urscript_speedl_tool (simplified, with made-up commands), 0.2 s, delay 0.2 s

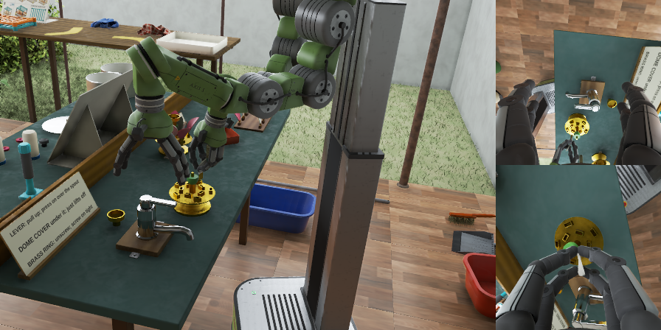R -95 638 1307, -22 96 16, 80 27 -54, 0, tips 18 -7 146, 18 6 146, -18 6 146, -18 -6 146. L -184 503 979, 0 100 0, -99 0 17, 126, tips 18 74 147, 18 -74 147, -18 -74 147, -18 74 147. Base. Camera 796, 3 43 90, 100 -6 0

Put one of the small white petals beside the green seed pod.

right: speedl(in_tool([-0.003, 0.005, 0.044, 0.02, 0.04, -0.02]), a=5)
right: rq_move(255)
right: set_thumb([0.000, 0.000, 0.000])
right: set_index([0.000, 0.000, 0.000])
right: set_middle([0.000, 0.000, 0.000])
right: set_ring([0.000, 0.000, 0.000])
left: speedl(in_tool([0.000, 0.000, 0.000, 0.00, 0.00, 0.00]), a=5)
left: rq_move(0)
left: set_thumb([0.000, 0.000, 0.000])
left: set_index([0.000, 0.000, 0.000])
left: set_middle([0.000, 0.000, 0.000])
left: set_ring([0.000, 0.000, 0.000])
set_base([0.000, 0.000, 0.00])
